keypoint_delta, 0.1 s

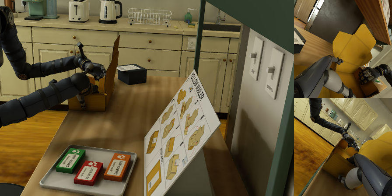R -228 535 1305, 0 94 34, 2 -34 94, 16, tips 15 35 122, 20 65 125, 4 66 125, -12 66 121, -28 66 109. L -222 484 1526, -3 23 -97, -99 10 5, 96, tips 19 14 122, 24 -106 124, 7 -107 125, -10 -41 66, -21 -39 59. Base. Camera 1425, 2 35 94, 100 -5 0

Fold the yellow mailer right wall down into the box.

R500500499502494516501504489t503526489i501479492m500492497r500494498l501495499 L500514499499500500499500500t494500500i500500500m499501500r500500500l500500500 B500500500
